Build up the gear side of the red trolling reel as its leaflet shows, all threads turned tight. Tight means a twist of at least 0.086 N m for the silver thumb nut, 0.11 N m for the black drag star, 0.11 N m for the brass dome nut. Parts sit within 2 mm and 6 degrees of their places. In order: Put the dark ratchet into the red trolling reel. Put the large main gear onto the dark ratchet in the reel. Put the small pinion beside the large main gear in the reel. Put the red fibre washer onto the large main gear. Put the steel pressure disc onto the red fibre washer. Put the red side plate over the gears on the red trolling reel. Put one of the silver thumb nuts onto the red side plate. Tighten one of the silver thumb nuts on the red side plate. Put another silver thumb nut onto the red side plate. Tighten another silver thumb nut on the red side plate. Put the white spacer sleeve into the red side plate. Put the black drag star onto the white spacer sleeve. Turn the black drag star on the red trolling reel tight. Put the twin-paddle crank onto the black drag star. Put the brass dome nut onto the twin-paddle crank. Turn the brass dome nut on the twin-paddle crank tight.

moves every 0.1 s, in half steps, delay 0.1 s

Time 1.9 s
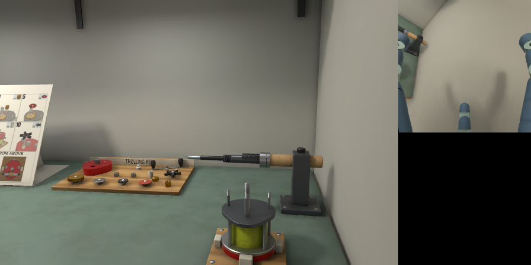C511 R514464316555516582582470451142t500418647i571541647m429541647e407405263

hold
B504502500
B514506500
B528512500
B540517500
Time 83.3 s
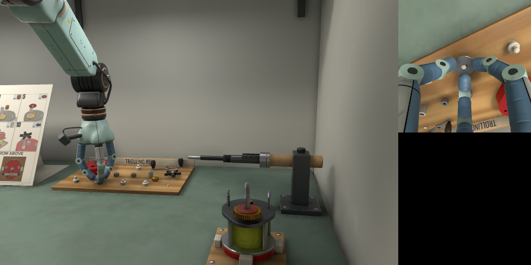C511 R433569457500600500459500591020t500480647i516509646m487508647e429462381

R501498498
R501492498
R500484500t500503499i494496497
R500480500t500502499i495497497m506497497
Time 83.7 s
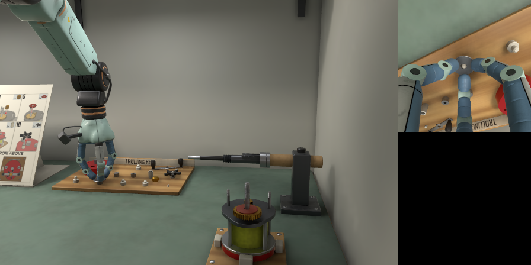C511 R433567456500600500459500591018t500482646i515509647m486507647e429461381

R500476500
R500474500
R500476500
R500480500
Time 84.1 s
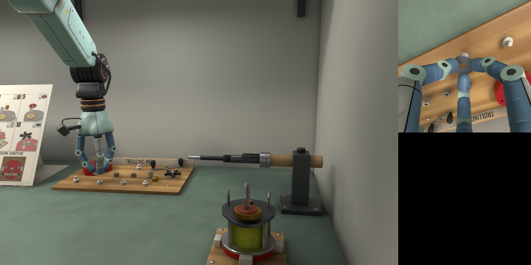C511 R434562456500600500459500591018t500482646i515509646m486506647e429458379

R500488500
hold
hold
R504482497500502500500
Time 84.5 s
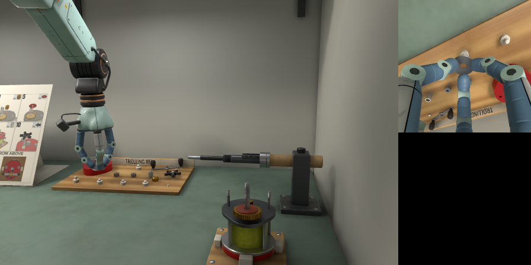C511 R433560456500600500459500591018t500482646i515509646m486506647e429457379

R509462491502502501500
R521444481508504502500
R532432471517508502500
R545422460531510500500
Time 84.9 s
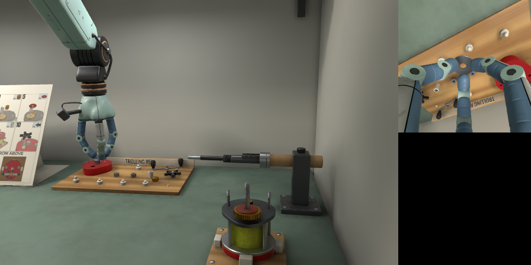C511 R438549453499600507463493592018t500482646i515509646m486506647e431445372

R552420450543512499500
R556422445549514495500
R557428444547516490500
R562432437544518488500
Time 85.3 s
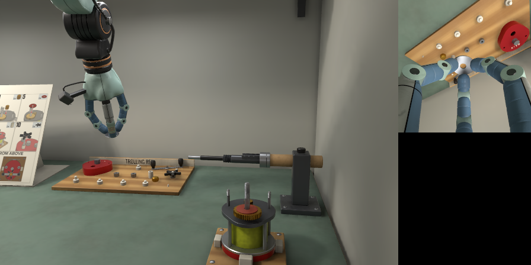C511 R450532443505591541471463588018t500482646i515509646m486506647e433422348

R570436432537520489500
R577444427520522492500
R581456422506522496500
R584476417499524497500t500503498i494497497
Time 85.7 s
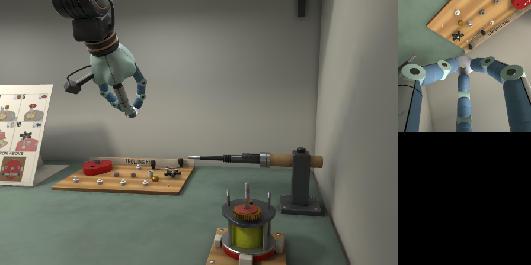C511 R466519427518582555482448584018t500482646i515509646m486506647e433412329

R586492413496526498500t500504498i493496497m508497496
R585506410494528499500
R584514408490528502500
R580518410480528508500
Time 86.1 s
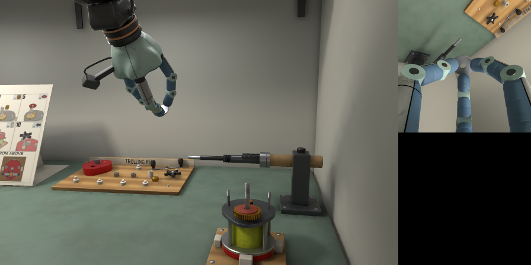C511 R484519408529583547499451587018t500482646i515509647m486506647e433409321

R581518413470528516500
R576518419464526522500
R571518426460526527500
R568518427462526530500
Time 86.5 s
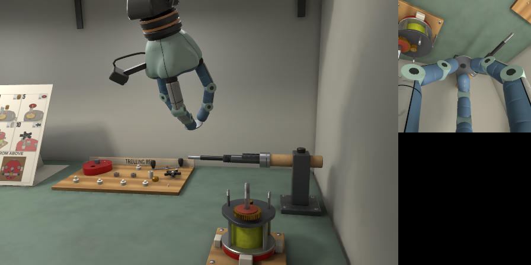C511 R500523389521595521522474594018t500482646i515508647m486506647e439411324

R569524425466526532500
R564532429474524530500
R556538436484522523500
R541542453491516513500i494497497m507498497
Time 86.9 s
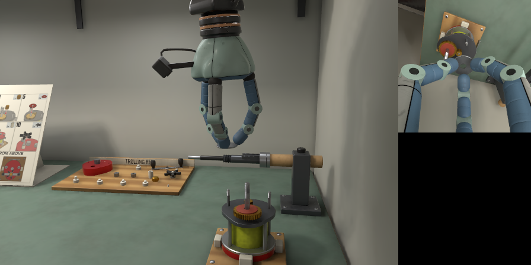C511 R513529373502600501542499591018t500482646i515508647m486506647e453418329

R528544467496510504500t500503499i495497497m506498497
R512536484
R505524494500502500500i495497498
R501512498
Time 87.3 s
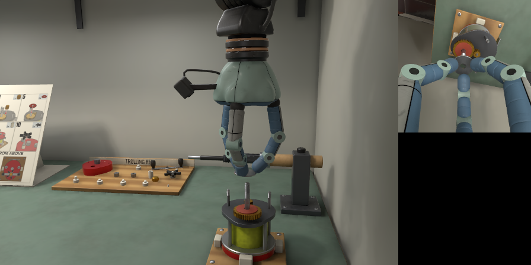C511 R517537368499600499546501589018t500481646i515508646m487506647e458421331

hold
hold
hold
R502500501501500498500
R504504502
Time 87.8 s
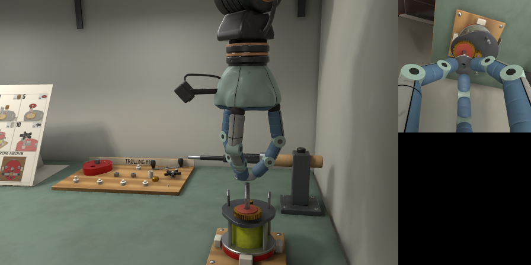C511 R517537368499600499547501589018t500482646i515508647m487507647e459422331

R504508502
R502510501
R500510500
R500510500
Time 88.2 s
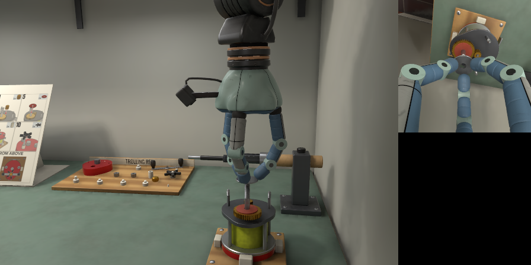C511 R517539368500600499547501588018t500482646i515508647m487507647e460422332

R500510500
R500512500
R500512500
R500510500
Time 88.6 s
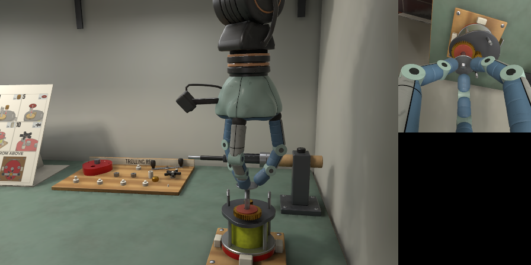C511 R517542368500600500547501589018t500482646i515508647m487507647e461423332

R500510500
R500510500
R500510500
R500512500
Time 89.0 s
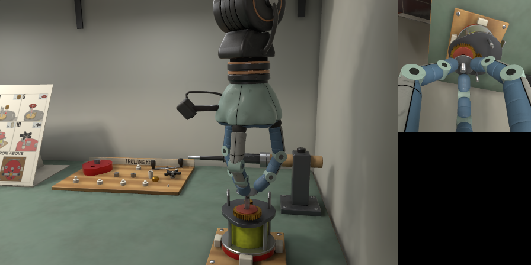C511 R517544368500600500547501589018t500482646i515508647m487507647e461424333

R500512500
R500510500
R500510500
R500512500
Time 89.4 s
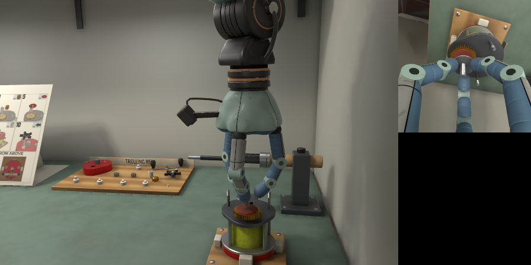C511 R517546368500600499547501589018t500482646i515508647m487507647e463425334

R500512500
R500510500
R500510500
R500510500
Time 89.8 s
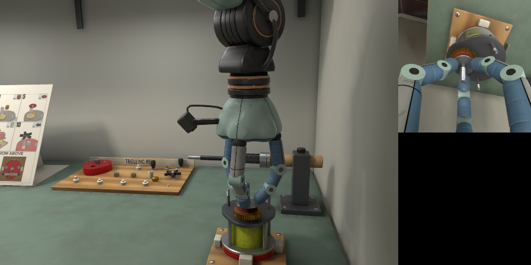C511 R517549368500600500547501589018t500482646i515508647m487507647e464426335

R500508500
hold
hold
hold
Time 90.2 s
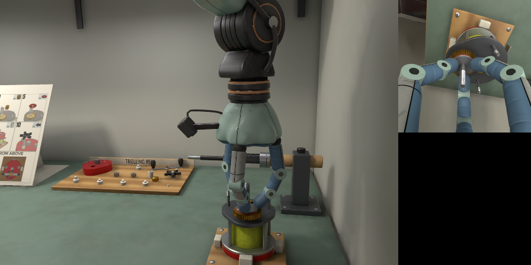C511 R517550368500600500547501589018t500481646i515508647m487506647e464427335

Rt500501499i497499498m503500498
Rt500497500i502502499m497503499
Rt500495500i505504500m493505500
Rt500494501i506504501m492505501
hold
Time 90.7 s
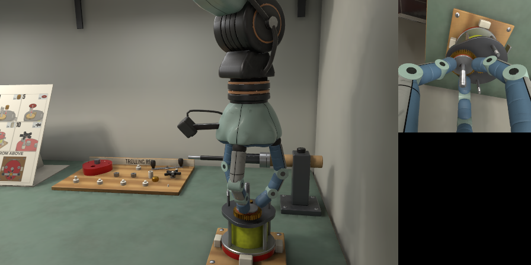C511 R517550368500600500547501589028t500477646i519511646m482510646e464427335

Rt500498500i502501500
hold
R500496500
R497482501
R496464504501498498500
